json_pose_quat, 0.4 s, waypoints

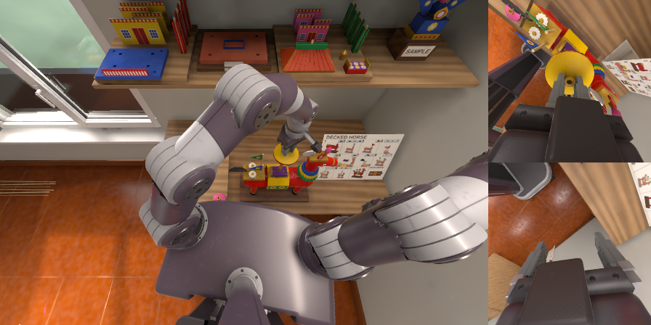R 218 -425 321, 2 -1 -100, 93 -36 2, 94. L 402 -95 447, 1 -1 -100, 64 -77 1, 21. Base. Camera 5 8 1072, 45 8 -89, 17 -99 0
{"right": {"position": [0.218, -0.425, 0.321], "rotation": [0.008, 0.824, 0.566, 0.004], "gripper": 0.094}, "left": {"position": [0.402, -0.095, 0.447], "rotation": [0.004, 0.940, 0.342, 0.001], "gripper": 0.021}, "base": [0.000, 0.000, 0.000]}

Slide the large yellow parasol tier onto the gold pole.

{"right": {"position": [0.217, -0.425, 0.321]}, "left": {"position": [0.402, -0.094, 0.439], "gripper": 0.018}}
